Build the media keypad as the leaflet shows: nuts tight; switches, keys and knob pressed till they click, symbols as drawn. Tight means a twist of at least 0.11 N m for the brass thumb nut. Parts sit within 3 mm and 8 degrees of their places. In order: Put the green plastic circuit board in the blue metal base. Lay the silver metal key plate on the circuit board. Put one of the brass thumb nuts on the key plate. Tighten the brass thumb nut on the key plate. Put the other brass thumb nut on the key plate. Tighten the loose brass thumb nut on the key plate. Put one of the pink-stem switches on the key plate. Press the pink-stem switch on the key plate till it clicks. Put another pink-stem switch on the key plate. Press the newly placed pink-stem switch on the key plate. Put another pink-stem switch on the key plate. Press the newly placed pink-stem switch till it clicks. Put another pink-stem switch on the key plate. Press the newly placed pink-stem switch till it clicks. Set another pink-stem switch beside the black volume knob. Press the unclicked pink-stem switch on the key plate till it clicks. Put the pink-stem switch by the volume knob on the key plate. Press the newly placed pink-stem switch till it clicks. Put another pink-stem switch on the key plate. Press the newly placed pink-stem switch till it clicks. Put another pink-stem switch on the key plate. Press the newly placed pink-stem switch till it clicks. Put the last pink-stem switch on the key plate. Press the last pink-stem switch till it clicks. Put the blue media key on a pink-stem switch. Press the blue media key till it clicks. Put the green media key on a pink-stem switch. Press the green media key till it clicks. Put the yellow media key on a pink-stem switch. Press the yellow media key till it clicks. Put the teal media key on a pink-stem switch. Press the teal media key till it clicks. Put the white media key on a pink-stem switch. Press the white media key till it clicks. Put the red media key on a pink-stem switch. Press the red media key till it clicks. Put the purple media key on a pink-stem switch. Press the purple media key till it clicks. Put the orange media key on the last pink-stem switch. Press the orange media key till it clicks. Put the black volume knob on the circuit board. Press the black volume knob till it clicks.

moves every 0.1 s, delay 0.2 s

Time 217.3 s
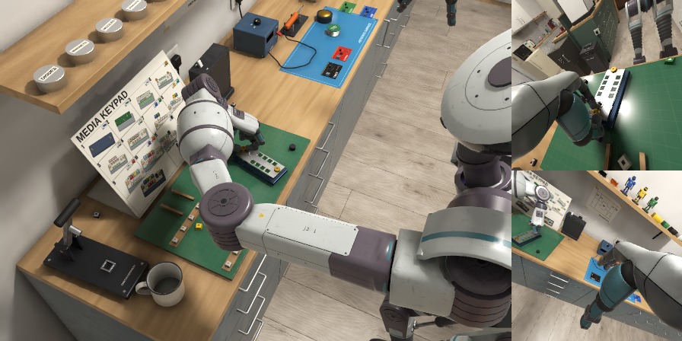C551 R625674537500600500414500552119t521486652i530630654m506630655e748655483 L496764490500600500400500490005t525461633i527426635m509445579e491704384

hold
L500500500500496500500t500501499
L500500500500485500500e492498484
L499500500500473500500
L498500499500461500500
L498500498501454500500e483500448
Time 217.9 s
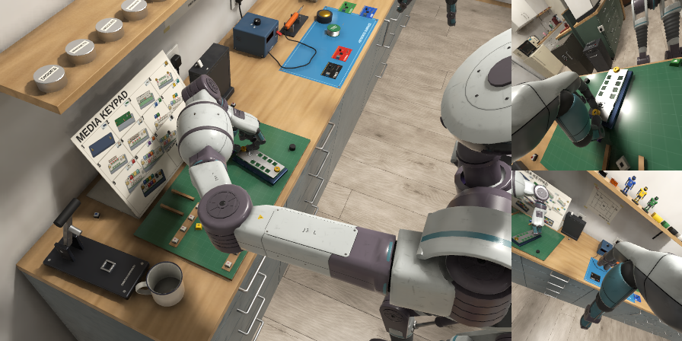C551 R625674537500600500414500552119t521486652i530630654m506630655e748655483 L496765490500600500402500481008t524463633i527424635m509445579e490703381

L498499498502455500500e483486451
L499499498502459500500
L499499499502462500500t500499501i500499500m500501505e490480468
L499499499502465500500i499499500m500500507
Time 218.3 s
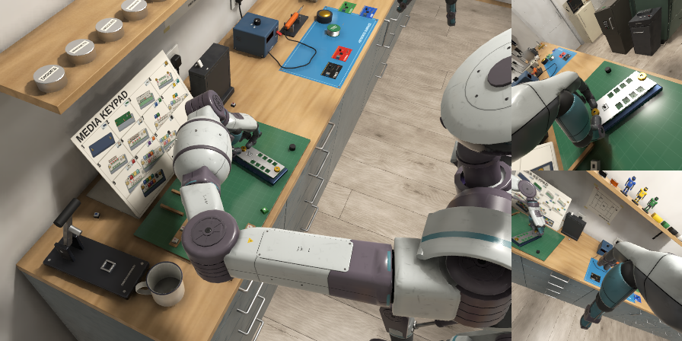C551 R624674536500600500414500551119t521486652i530630654m506630655e748655483 L495765490499600499431498428008t524463632i527424635m509445579e483701363

L499499499502468500500m500500507
L500501499502470500500t500499500m500500507e496489486
L500500498501471500500e499507489
L500500498500471500500
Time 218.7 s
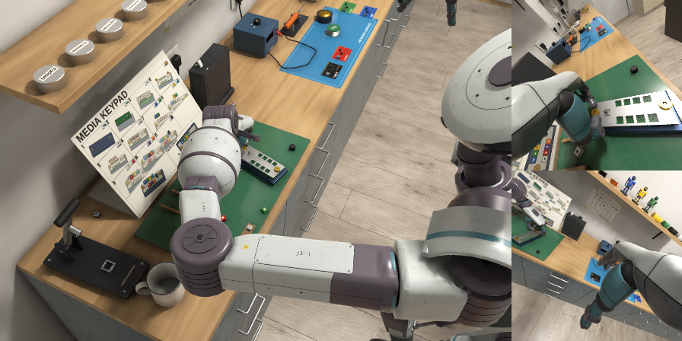C551 R625674537500600500414500552119t521486652i530630654m506630655e748654483 L495765490500600499477499403007t524462633i526423635m509445585e480692354

L499499500501478501500m500500502
L500500500501489501500m500500502
Lm499500503
hold
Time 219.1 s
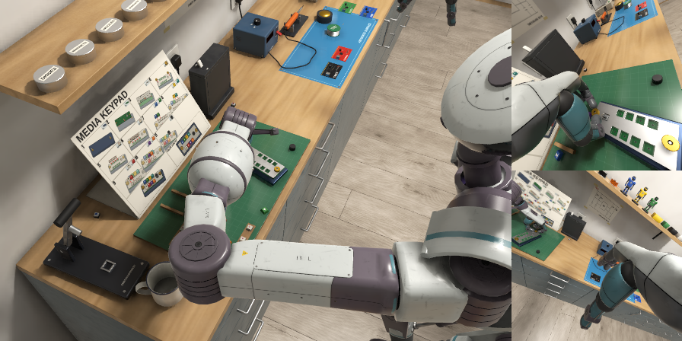C551 R625674537500600500414500552119t521486652i530630654m506630655e748654483 L495764489500600500516500401007t525461633i526423635m509446590e479694351

L499500500
hold
Lt499498500i500502500
Lt500495500i501505500
Lt500495500
L500500500500501500500t500501500i501505500
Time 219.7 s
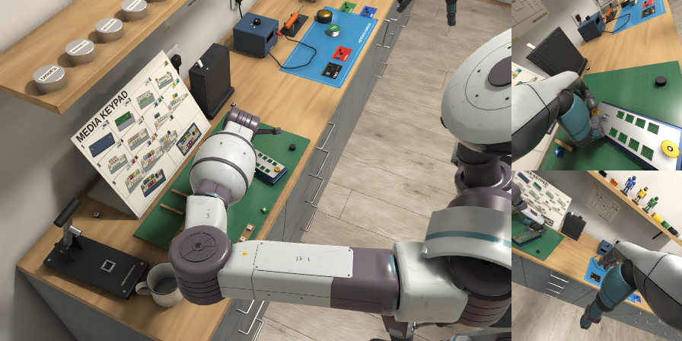C551 R625674537500600500414500552119t521486652i530630654m506630655e748655483 L495764489500600500519500402006t524461633i526423635m508446593e480694351

L500500500500502500500t500499499i500501499
L500501500500508500500t500497498i500503498m500500498
L500501500499515500500t501494497i501505497m501500496
L500500501500522500500e499491504
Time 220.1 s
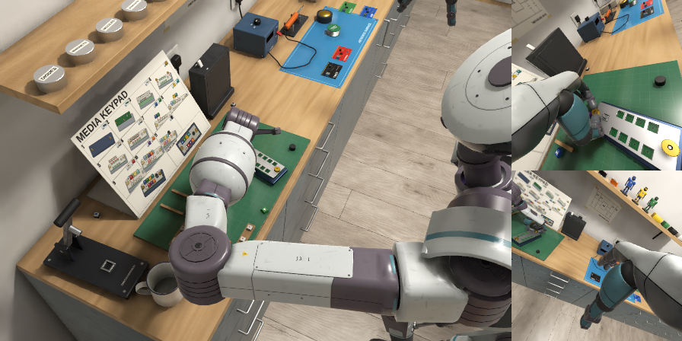C551 R625674537500600500414500552119t521486652i530630654m506630655e748655483 L495764489500600500517500401004t524460634i527426636m508446593e479694351

L500500501500528499500t501494498m500500496
L501499501500531499500i501505498m500500496
L501500502500532499500m500500496e505522512
L501500502500533499500t500495498m500500496
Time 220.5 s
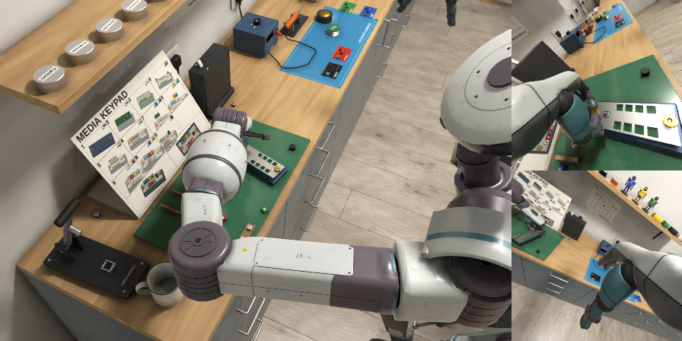C551 R625674537500600500414500552119t521486652i530630654m506630655e748655483 L495765489499600500486500401002t525458633i527426635m509446588e479693352

L501500501500534499500
L502501501499536500500m500500496
L502501501499537500500
L502500501499537500500e513503540
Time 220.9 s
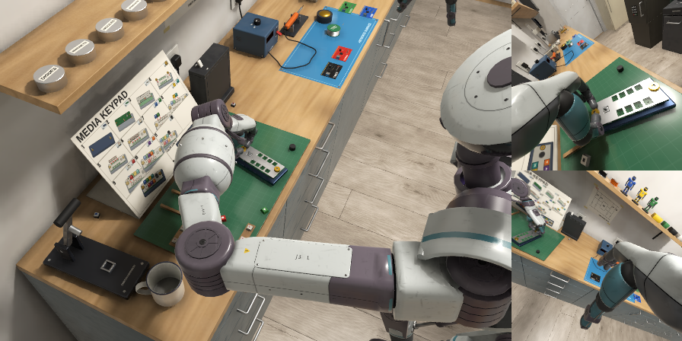C551 R624674537500600500414500552119t521486652i530630654m506630655e748655483 L495764490500600501441501419002t524458633i527426636m509446583e482702359

L502500501499537500500m500499498
L502500501499534500500
L502501501498527500500
L502500501498518501500e509493525
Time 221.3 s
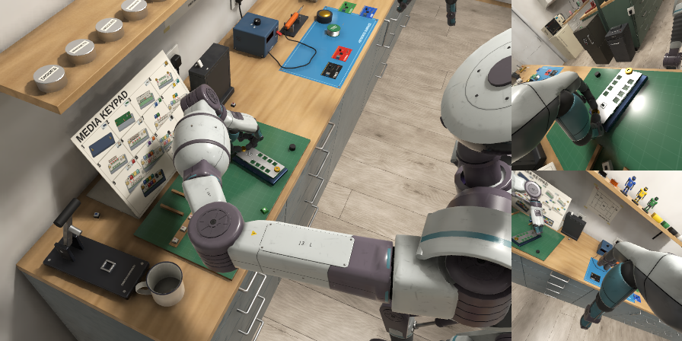C551 R624674537500600500414500552119t521486652i530630654m506630655e748654483 L496764490500600502407501463002t524459633i527427636m509446580e487704374

L502500500498509501500
hold
hold
Lt501495499i500504498m500499499
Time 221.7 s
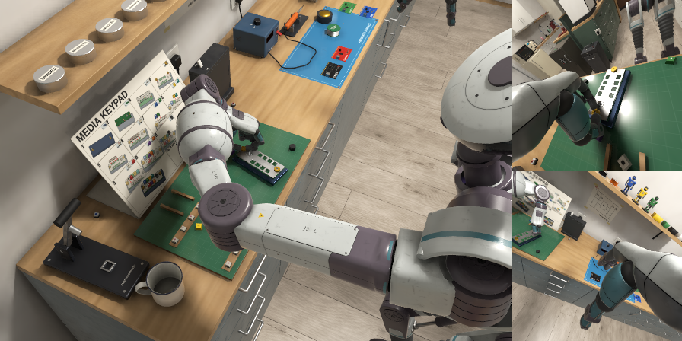C551 R624674537500600500414500551119t521486652i530630654m506630655e748654484 L496765490501600501400501490003t524459633i527427635m509445579e491703384

Lt500498499i500502499
Lt500501500i500499500m500501500
Lm500501501
Li500499500
Lt500500499i500499500
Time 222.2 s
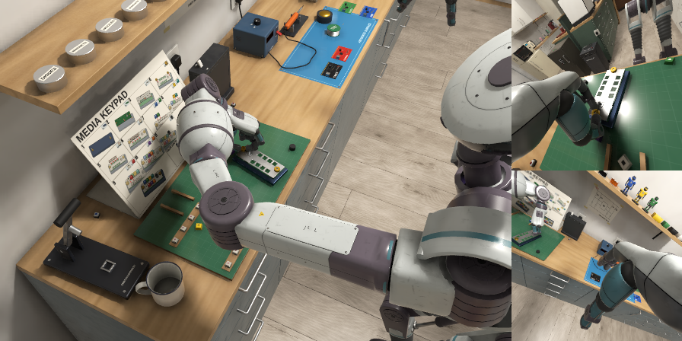C551 R625674537500600500414500552119t521486652i530630654m506630655e748654483 L496764490501600500400501491004t524460633i527427635m509444579e491703384

Lt500501500i500498500
Lt500502500
hold
L499500500500491500500
L499500500500479500500
L498500499500466501500t500499500e485504460
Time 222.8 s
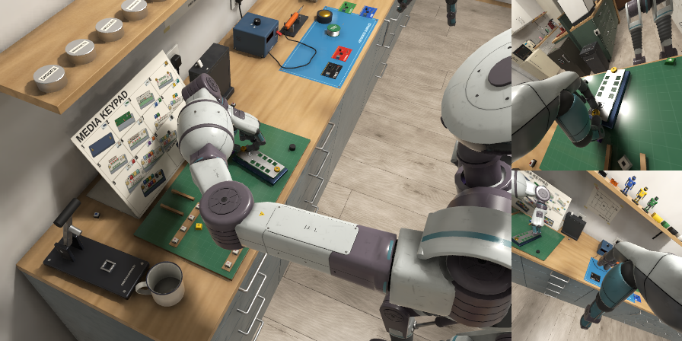C551 R625674537500600500414500552119t521486652i530630654m506630655e748654483 L496765490500600500401500489008t524463633i527424635m509445579e491703385

L498500498501455501500i499498500m500500503e481499449
L498500498501453500500e482492449
L499499498502457499500i500498500e485484457
L499499499502461500500t500499500m500501504
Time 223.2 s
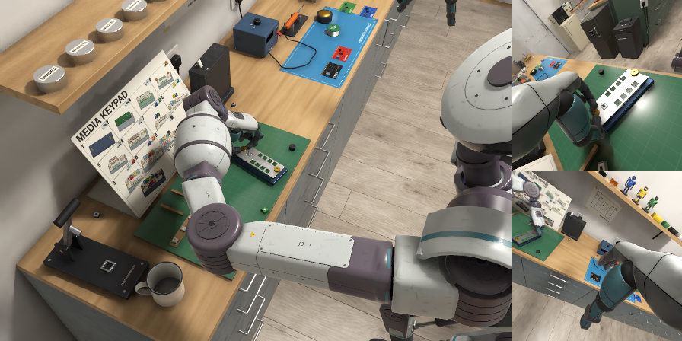C551 R624674537500600500414500551119t521486652i530630654m506630655e748655483 L496765490499600498421498439008t524463633i527423635m509445581e485704370

L499500499502464500500m500501507e491479472
L500500499502467500500t500499500i499500500m500500507
L500500498502469500500m500500506
L500500499501471500500t500499500e498499487
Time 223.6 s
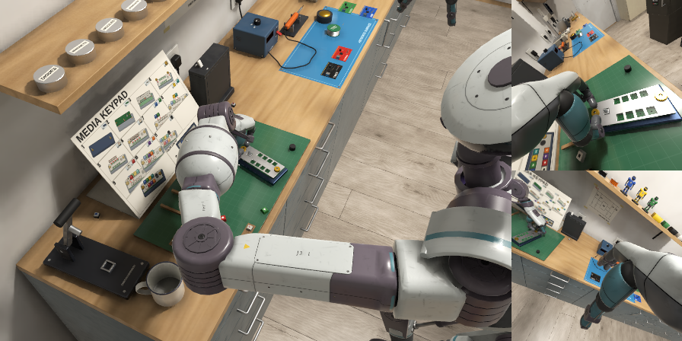C551 R625674537500600500414500552119t521486652i530630654m506630655e748655483 L495765490500600499466499406007t524462633i527422635m509446587e480695356

L500500499501471500500e500514490
L500501499501473501500
L499499500501483501500m500500501
L499500500500494501500
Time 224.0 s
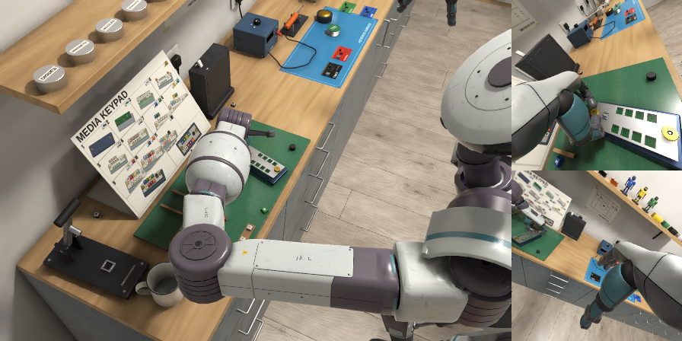C551 R625674537500600500414500551119t521486652i530630654m506630655e748655483 L495765489501600500509500400007t524461633i526422635m509446591e479694351

hold
hold
Lt500499500i500502500m500499501
Lt500495500i501505500
L500500500500501500500
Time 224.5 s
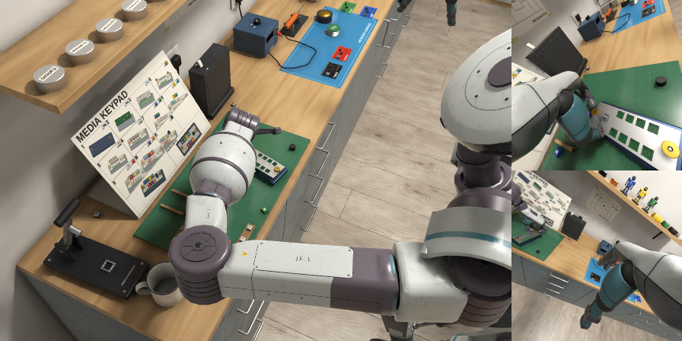C551 R625674537500600500414500552119t521486652i530630654m506630655e748655483 L495765489500600500518500402007t524461633i526422635m509446592e479694351

L500500500500502500500t500501500i501505500
L500500500500508500500t500500499i500501499
L500501501500515500500t500498498i500503498m500500498
L500501501500522500500t501494497i501504497m500501496e500492504
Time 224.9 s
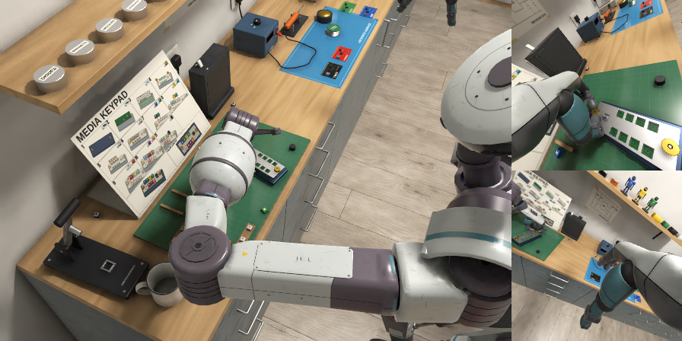C551 R625674537500600500414500552119t521486652i530630654m506630655e748655483 L495764489500600500516500401004t524460634i527426636m509445593e479694351

L500500501500528499500t501495498
L500499501500531499500i501504498m500500496
L501500502500531499500m500500496
L501500501500532499500t500495499i500505498m500500496
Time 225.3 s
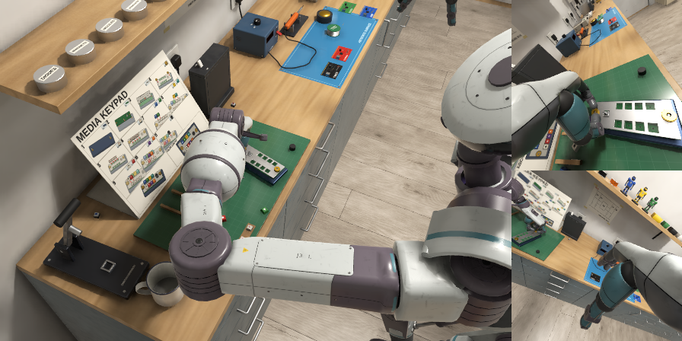C551 R625674537500600500414500552119t521486652i530630654m506630655e748654483 L495765489499600500480500402002t524459632i527426635m509446589e480693352

L501500501500535499500m500500496
L502500501499537500500
L502500502499537500500m500500496
L502500502499537500500
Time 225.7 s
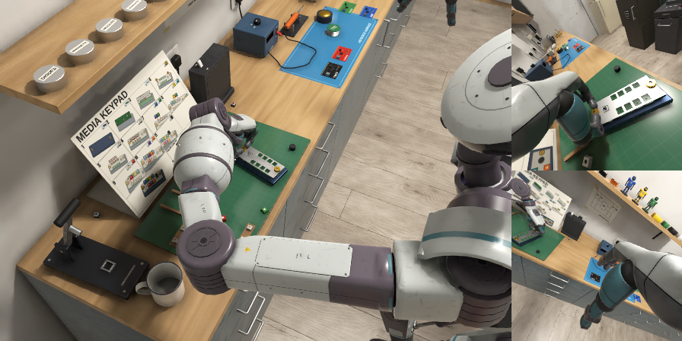C551 R625674537500600500414500552119t521486652i530630654m506630655e748654483 L495765490500600501435501424002t524458633i527426635m509446584e482701359

L502500501499537500500m500500496e513498543
L502500501498534500500
L502500501498527500500
L502500501498518500500m500498499
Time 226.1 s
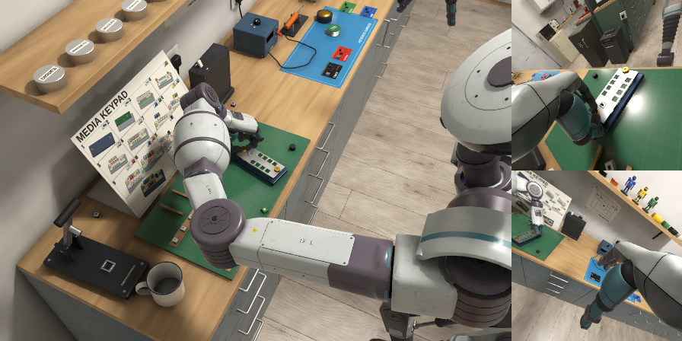C551 R624674537500600500414500552119t521486652i530630654m506630655e748655483 L496765490500600502405501469002t524459633i527427635m509446580e487704374

L502500500499509501500
hold
hold
hold
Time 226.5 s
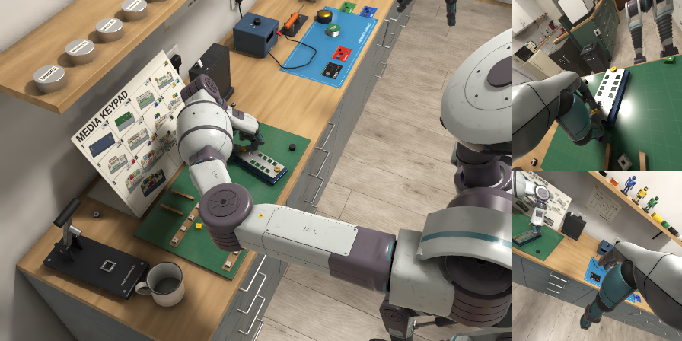C551 R624674537500600500414500551119t521486652i530630654m506630655e748655483 L496765490501600501400501491003t524459633i527427635m509444579e491704384

Lt500497499i500503499
Lt500499500i500501500
Lt500501500i500499500
hold
Lt500501500i500499500
Li500498500
Lt500501500
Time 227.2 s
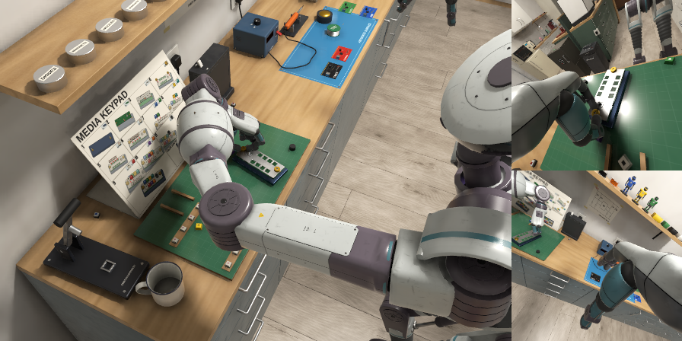C551 R625674537500600500414500552119t521486652i530630654m506630655e748655483 L496764490500600501400500491006t524461634i527426635m509444579e491703384

hold
L500500500499496500500
L499500500500485500500e493500485
L498501500500472500500t500500499
L498500499500460500500e483501455
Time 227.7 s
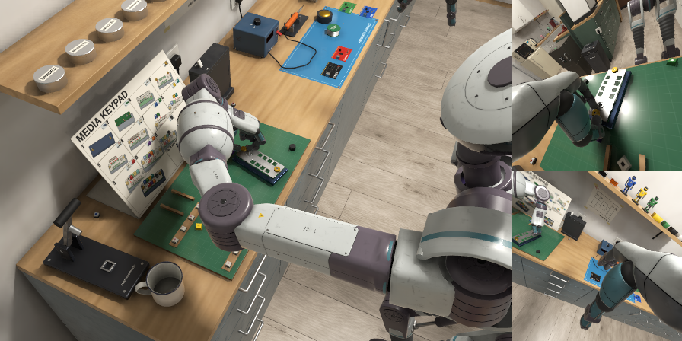C551 R625674537500600500414500552119t521486652i530630654m506630655e748655483 L496765490500600500401500486008t524462634i527424635m509444579e491704384

L498500498501454500500
L498499498502455500500e483487452
L499499498502459500500
L499499499502462500500t500499500i499498500m500501502
